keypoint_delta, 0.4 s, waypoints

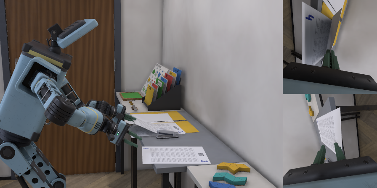R -15 575 1554, 88 48 2, -47 88 -8, 30. L -41 571 1918, 91 38 17, 37 -93 5, 2. Base. Camera 641, 0 21 98, 100 -1 0

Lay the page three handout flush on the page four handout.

R500500500 L471564496511450501517462502
